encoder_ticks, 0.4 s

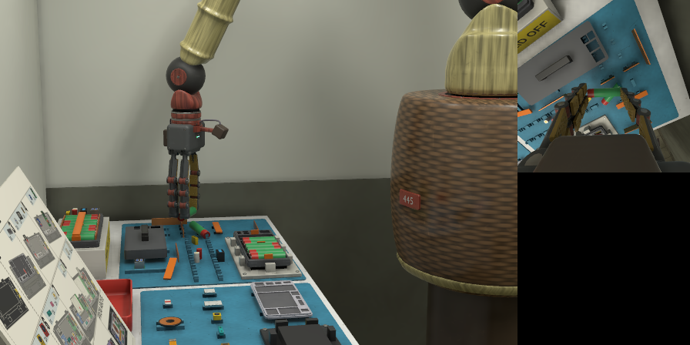R joints 41 43 32 77 0 27 2, 493 -407 896, 0 -1 -100, -68 -73 0, 64. Torso joints 410. Base. Camera 1009 1130 1270, -40 -90 -18, -91 41 0
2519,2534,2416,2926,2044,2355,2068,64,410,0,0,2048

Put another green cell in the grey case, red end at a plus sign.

2492,2445,2471,3039,2046,2278,1551,60,410,0,0,2048
